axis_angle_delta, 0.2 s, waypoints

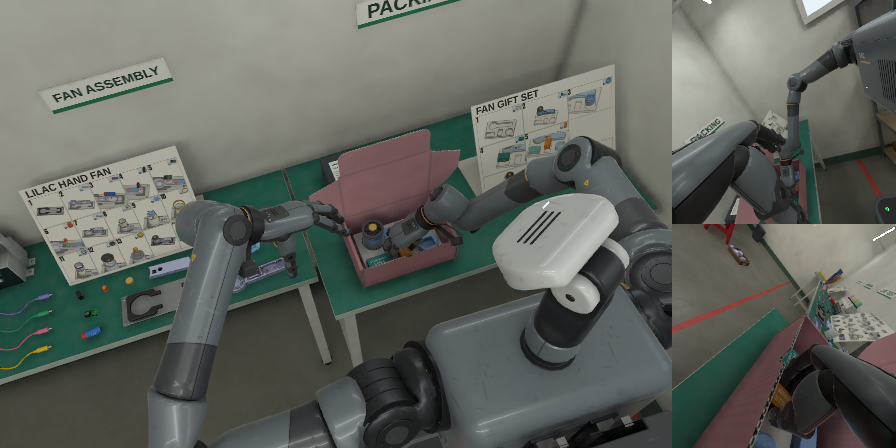R 568 9 798, 21 -2 -98, -1 100 -2, 24, tips 17 26 123, 25 66 125, 6 67 124, -14 43 56. L 363 245 1230, -9 -28 -96, -38 90 -23, 96, tips 17 13 122, 29 -106 123, 6 -107 125, -18 -107 121. Base. Camera -144 267 2004, 58 -7 -81, -26 -96 -10

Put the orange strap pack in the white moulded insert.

right position: -0.1 0.0 -0.1; rotation: -0.97 0.22 -0.13 0.1; gripper: 1.0; thumb: 0.1 1.3 -0.3; index: 0.0 -0.7 -0.2; middle: 0.0 -0.5 -0.2; ring: 0.0 0.0 0.0
left position: 0.0 0.0 0.0; thumb: 0.0 0.0 0.0
base: 0.0 0.0 0.0
